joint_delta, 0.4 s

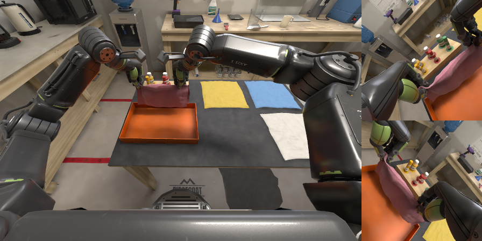R joints 99 22 -87 93 -110 70 -129, 541 7 172, 0 2 -100, 91 41 0, 0, tips 18 42 123, 23 55 126, 4 51 124, -12 47 122, -28 60 109. L joints 70 39 -47 104 54 -93 37, 548 181 172, 2 -1 -100, -98 18 -2, 0, tips 15 -35 124, 24 -45 124, 4 -45 125, -12 -47 122, -27 -49 109. Torso joints 353. Base. Head 0 52. Camera 98 1 494, 61 0 -79, 0 -100 0

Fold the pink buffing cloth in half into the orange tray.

R478507486522471486523500t500516493i498487495m500496498r500500500l500499500 L466512495519483523508501t502481493i495509495m501505497r500500500l500500500 B500500500 E500500
